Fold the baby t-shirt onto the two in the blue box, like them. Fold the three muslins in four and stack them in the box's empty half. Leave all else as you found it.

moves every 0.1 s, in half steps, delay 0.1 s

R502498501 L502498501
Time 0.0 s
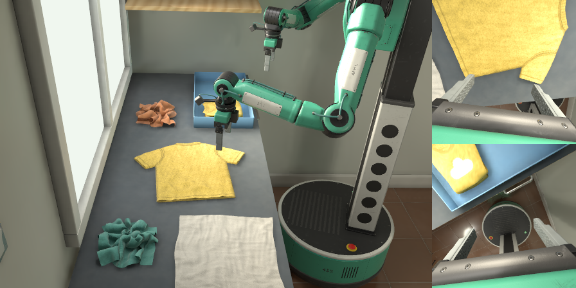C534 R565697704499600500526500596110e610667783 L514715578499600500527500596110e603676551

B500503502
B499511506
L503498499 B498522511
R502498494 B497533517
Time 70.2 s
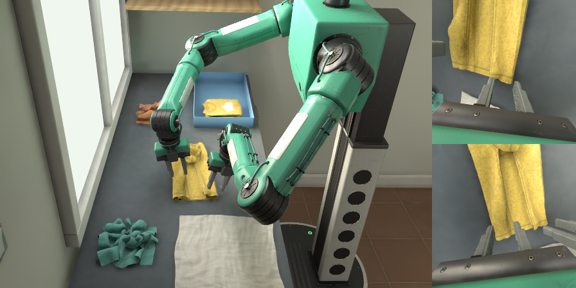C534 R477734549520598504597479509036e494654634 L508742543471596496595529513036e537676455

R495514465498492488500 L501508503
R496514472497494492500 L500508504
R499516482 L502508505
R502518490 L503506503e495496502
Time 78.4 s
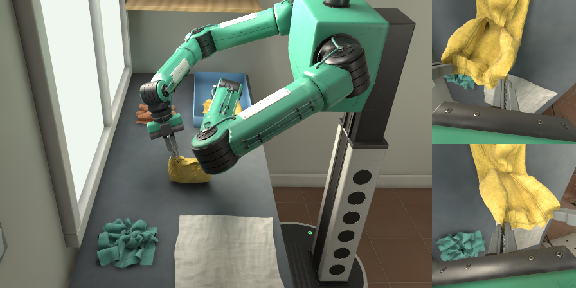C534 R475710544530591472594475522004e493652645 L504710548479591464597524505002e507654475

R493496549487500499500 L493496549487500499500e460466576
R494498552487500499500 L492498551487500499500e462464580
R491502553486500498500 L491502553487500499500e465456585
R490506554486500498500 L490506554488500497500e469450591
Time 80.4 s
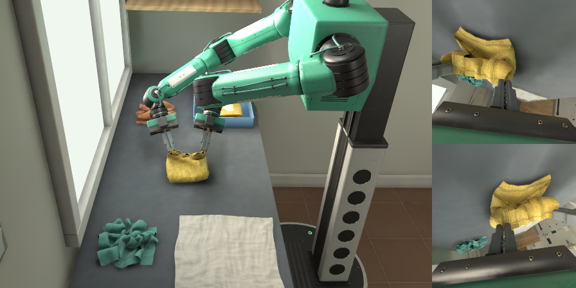C534 R468735585536565433593483532004e515673683 L497735589485565426598517495002e503653549

R501524503494500500500 L501524503494502500500
R502520501496500500500 L502520501
R503512499 L503510499498500499500
L503502499
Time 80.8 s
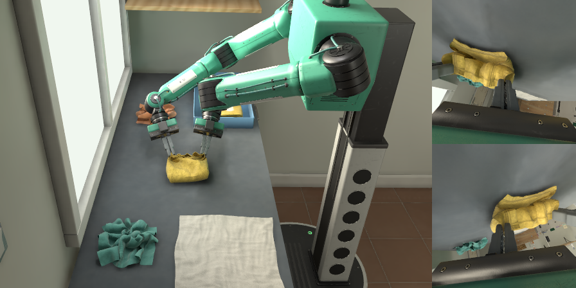C534 R468740586536562431593484533004e517677681 L497740590485562423598517494002e507657553

R501498498500500500500
R503498499
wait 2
L502498496
R502498496 L502500496
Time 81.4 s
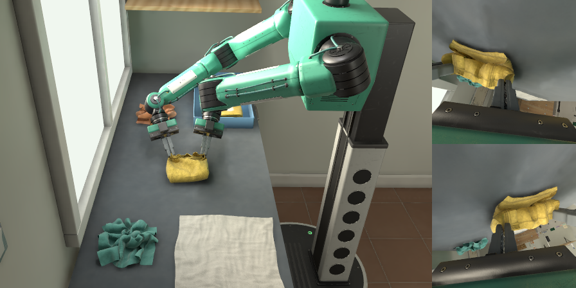C534 R468740586536562430593483533004e517677681 L497741590485562423598517494002e508658553

L502500496
hold
hold
hold
R500500500 L504498502
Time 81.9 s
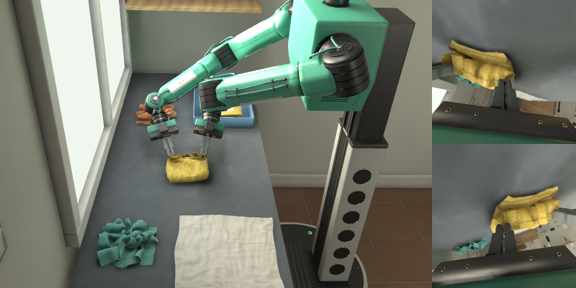C534 R468740586536562430593483533004e517677681 L497741590485562423598517494002e507658553

R499500502502500501510 L506500502502500501510
R498500504502500501508 L505500504504500502500
R498500506504498502512 L504500506506500502512
R496498509506498500500 L504498510506500500500
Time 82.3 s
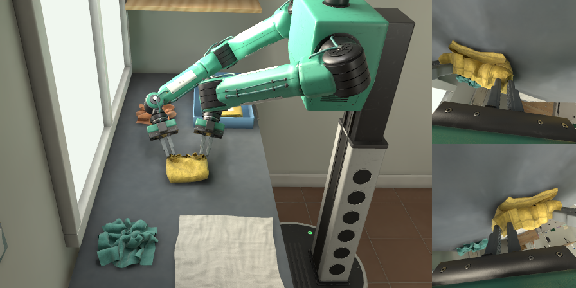C534 R467741587536563431593483533012e517677681 L497741591485563424598517494018e508658553

R494496510508500501500 L505496513508500501500
R492494518510500502500 L505494519512500503500
R494490526514500502500 L505490524516500502500
R492486529521500502500 L504486526518500503500
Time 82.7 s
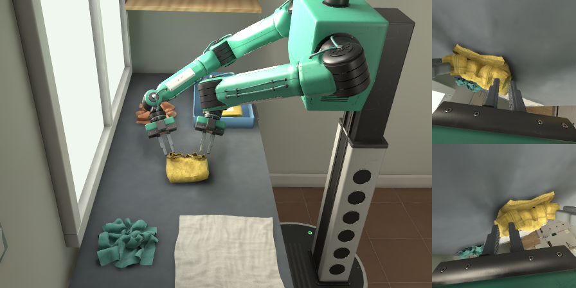C534 R465740590536568436593482532018e515675681 L498740595484568429598519496018e507657553

R493484527523500503500 L503484523521500502500
R495482522522500505500 L506484518523500503500
R500482515522500505500 L507482509523500503500
R501480509524500506500 L510482506523500501500
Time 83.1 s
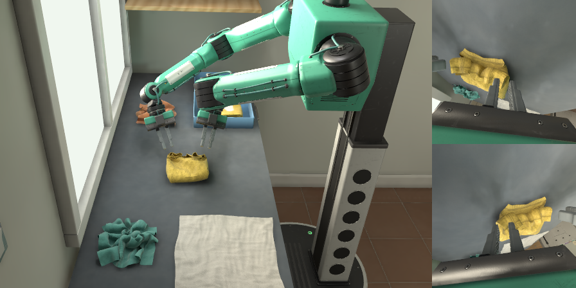C534 R464737596533578447594480529018e513669685 L499737600482578441598522499018e504655550

R501480507526502506500 L511482505525500502500
R501478507526502506500 L512482503527498503500
R502476505527502507500 L514480504528498501500
R502476505528500510500 L516476502530500500500
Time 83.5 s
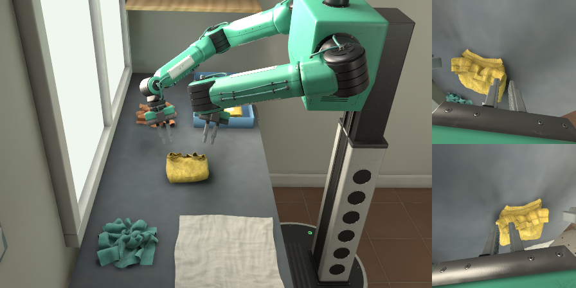C534 R463733598529588463595479524018e509662686 L501733601481588457597523504018e500652540

R503476503530500510500 L519476501530500500500
R502474501530502510500 L520476500532498500500
R503474499530502512500 L519476501530498500500
R503482499518502508500 L511482500520498500500
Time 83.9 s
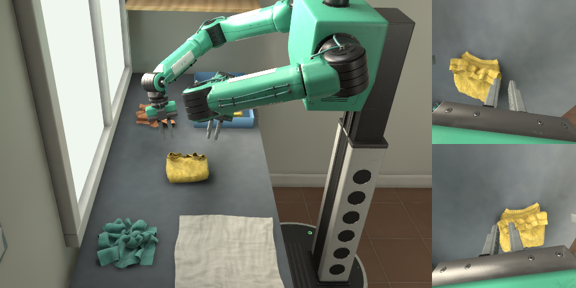C534 R463728599521596483597482518018e505655684 L504728602481596478597522510018e497651528

L504492500
hold
hold
R511498494506514500500 L506498476504492502500e497496477
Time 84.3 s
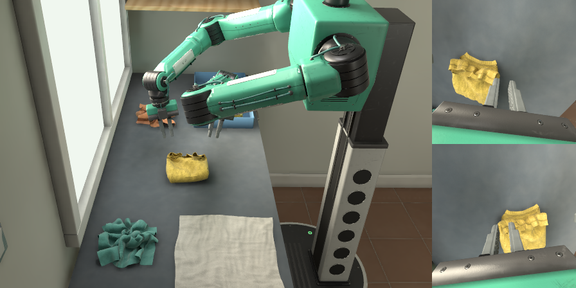C534 R464727599519598488597483516018e503653682 L505727602481597484597521512018e497651523

R520498489510528502512 L506496455508484501500
R522498488511534505500 L505494446510482502500
R519498491511534505520 L506494448511480500512
R521500491509532504500 L506496450509480499500
